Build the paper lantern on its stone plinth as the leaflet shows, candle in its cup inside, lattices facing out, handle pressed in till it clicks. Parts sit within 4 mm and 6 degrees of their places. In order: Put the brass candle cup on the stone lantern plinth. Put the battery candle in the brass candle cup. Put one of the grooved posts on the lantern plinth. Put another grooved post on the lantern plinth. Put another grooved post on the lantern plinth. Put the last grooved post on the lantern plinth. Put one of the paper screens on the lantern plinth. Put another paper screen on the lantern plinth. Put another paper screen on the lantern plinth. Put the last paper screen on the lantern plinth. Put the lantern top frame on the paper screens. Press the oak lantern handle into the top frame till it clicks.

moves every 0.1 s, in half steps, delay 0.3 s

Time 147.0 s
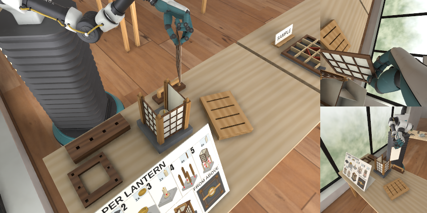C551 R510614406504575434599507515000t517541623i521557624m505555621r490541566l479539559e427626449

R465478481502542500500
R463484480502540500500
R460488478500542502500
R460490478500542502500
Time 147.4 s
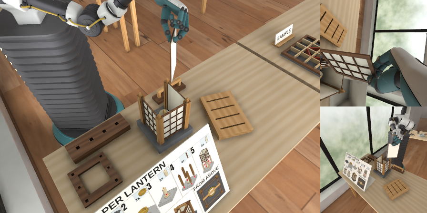C551 R504608402486576437599507487000t517541623i521557624m505555621r490541566l479539559e430619450

R461494480500540502500
R461498482500540500500
R464500484500542500500
R468502485500542500500
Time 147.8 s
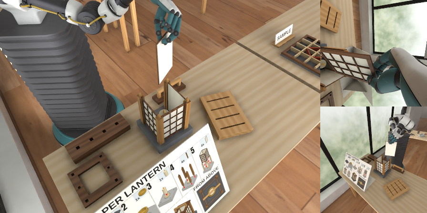C551 R496607397469577444591508460000t517541623i521557624m505555621r490541566l479539559e431616450

R472506486500538500500
R475510487500534500500
R479516490500526500500
R485520495502518500500
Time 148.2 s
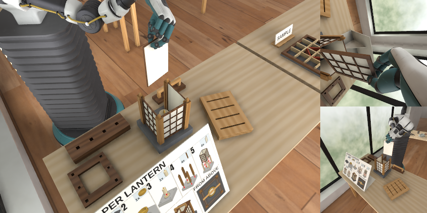C551 R489608394455577455577509437000t517541623i521557624m505555621r490541566l479539559e432614448

R491514498500510500500
hold
hold
hold
